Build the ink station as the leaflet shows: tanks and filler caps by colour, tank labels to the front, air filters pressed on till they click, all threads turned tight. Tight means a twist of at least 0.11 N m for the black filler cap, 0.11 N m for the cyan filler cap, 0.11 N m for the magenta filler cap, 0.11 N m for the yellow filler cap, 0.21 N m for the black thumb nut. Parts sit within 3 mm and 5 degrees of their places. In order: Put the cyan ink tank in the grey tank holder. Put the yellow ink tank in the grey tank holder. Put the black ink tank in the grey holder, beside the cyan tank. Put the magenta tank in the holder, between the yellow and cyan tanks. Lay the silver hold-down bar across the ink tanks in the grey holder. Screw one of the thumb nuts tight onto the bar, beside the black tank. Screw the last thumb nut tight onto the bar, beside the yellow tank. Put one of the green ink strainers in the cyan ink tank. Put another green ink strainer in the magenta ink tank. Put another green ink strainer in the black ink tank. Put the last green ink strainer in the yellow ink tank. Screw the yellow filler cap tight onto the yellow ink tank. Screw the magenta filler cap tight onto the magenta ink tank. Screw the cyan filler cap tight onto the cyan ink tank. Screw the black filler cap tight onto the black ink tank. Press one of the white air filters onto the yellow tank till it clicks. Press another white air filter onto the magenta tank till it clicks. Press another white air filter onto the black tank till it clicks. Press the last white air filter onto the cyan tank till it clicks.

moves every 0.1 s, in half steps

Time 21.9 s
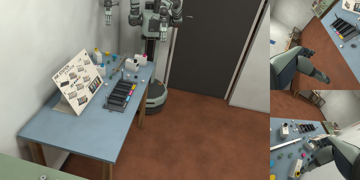C536 R453667716500600500508500400081t513490603i518589604m503590605r489590602e502617773 L559679674501600500491500600080t513510603i518411604m503411605r489410602e591632761

R503498503 L503498503
R503494503 L503494503
R501480504e499484498 L501482504e497486497
R501464502e499466496 L501466504e499468496
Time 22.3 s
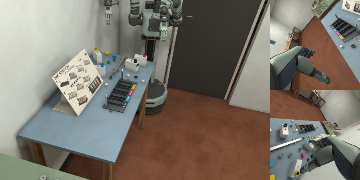C536 R453664716500600500508500400081t513490603i518589604m503590605r489590602e502616773 L559676674501600501491500600080t513510603i518411604m503411605r489410602e591631761

R501452504e497458499 L503452503e497460499
R503448503e496458501 L503448503e494462500
R503452503e496460501 L501452504e495464498
R503458501e497462499 L501458504e497464497
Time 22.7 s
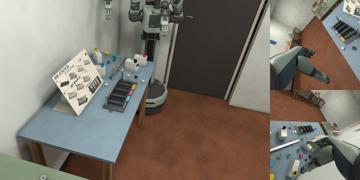C536 R453654717500600500508500400081t513490603i518589604m503590605r489590602e502606774 L559665674501600500491500600080t513510603i518411604m503411605r489410602e591622761

R501460502e499462496 L503460501e499464496
R501458502e499460496 L503460501e499462498
R503462503e501460496 L503462503e501460497
R503472503e503464490 L504472505e502464495
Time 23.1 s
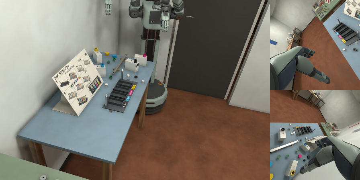C536 R453646716500600500508500400081t513490603i518589604m503590605r489590602e502597774 L560657674501600500491500600080t513510603i518411604m503411605r489410602e591613761

hold
hold
L501500502
hold
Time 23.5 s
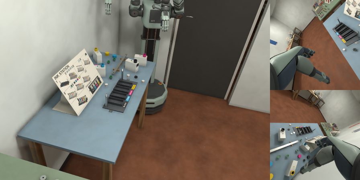C536 R453645716500600500508500400081t513490603i518589604m503590605r489590602e502595773 L559657674501600501491499600080t513510603i518411604m503411605r489410602e591610761

hold
R505504496t500502501i500498501m500498500r500498500
R509514484t500505501i500495501m500494500r500495500e502502493
R513532465t500508501i500492501m500491500r500491500e502504487
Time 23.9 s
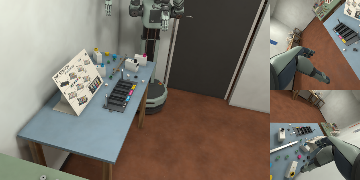C536 R453647714500600500508500400081t513492604i518587605m503588605r490588602e502595772 L559656674501600500491500600080t513510603i518411604m503411605r489410602e591610761

R516546451i500495500m500495500r500494500
R518558444t500505500i500495500m500495500r500495500
R518566444t500501500i500499500m500499500r500496500
R516572456t500510501i500494501m500496500
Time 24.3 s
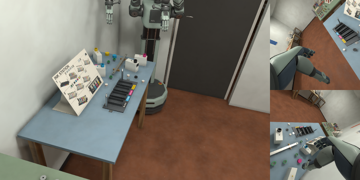C536 R457662701500600500508500400069t513499604i518580605m503581605r490579602e503599763 L559657674501600501491499600080t513510603i518411604m503411605r489410602e591610761

R512574470t500501500i500499500m500499500r500499500
R508566486t500504500i500498500m500499500r500499500
R504552499t500513500i500493500m500496500
R503534503t500501500i500501500m500499500
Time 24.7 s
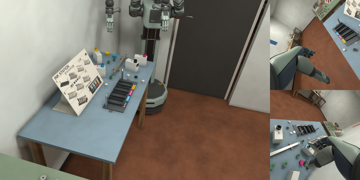C536 R458675697500600500508500400060t513505605i518576606m503579605r490578602e504603756 L559656674501600500491500600080t513510603i518411604m503411605r489410602e591610761

R503520503t500496500i500501500m500499500
R501508504t500492499
hold
hold
